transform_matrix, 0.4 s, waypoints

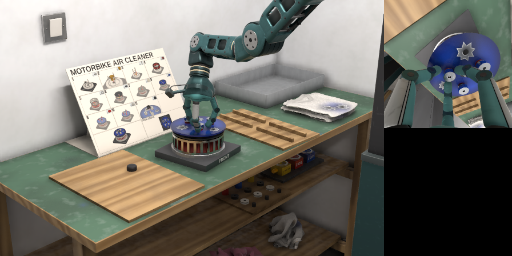R 541 -63 922, 6 -11 -99, 46 -88 12, 33, tips 0 -25 152, 21 12 152, -22 12 153. Base. Camera -536 1197 1541, 62 -70 -36, -75 -66 0
matrix: 0.885 0.462 0.058 0.541 0.466 -0.878 -0.110 -0.063 0.000 0.125 -0.992 0.922; gripper: 0.033; thumb: 0.000 -0.025 0.152; index: 0.021 0.012 0.152; middle: -0.022 0.012 0.153
base: 0.000 0.000 0.000

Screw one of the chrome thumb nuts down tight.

matrix: 0.161 0.979 0.123 0.540 0.987 -0.160 -0.018 -0.065 0.002 0.125 -0.992 0.922; gripper: 0.034
